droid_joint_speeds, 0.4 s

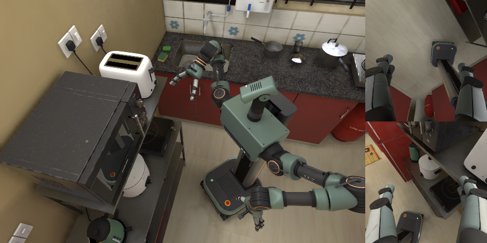R joints 71 121 135 -47 77 -61, 286 -299 1391, 78 17 -60, 22 -98 0, 126, tips 0 -75 146, 12 74 146, -12 74 146. L joints 15 129 136 -51 75 -54, 313 326 1157, 0 0 -100, 0 -100 0, 126, tips 0 75 145, 12 -74 147, -12 -74 147. Torso joints 704. Camera 640 396 2249, -25 -51 -83, -86 50 -5

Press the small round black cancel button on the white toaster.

done
